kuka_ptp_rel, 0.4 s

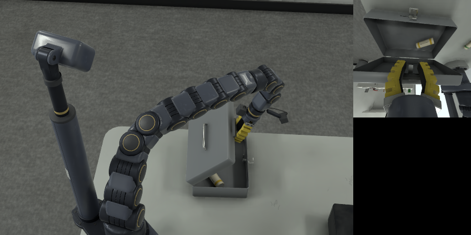R joints -32 20 22 10 -7 31 -142, 448 76 165, -34 26 -90, -67 -74 3, 25. Camera -276 -589 1277, 41 54 -73, 78 -62 -3

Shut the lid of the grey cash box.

PTP_REL {A1 8.02, A2 5.57, A3 -3.97, A4 -3.43, A5 13.02, A6 1.69, A7 -6.16}
GRIP(23.0)
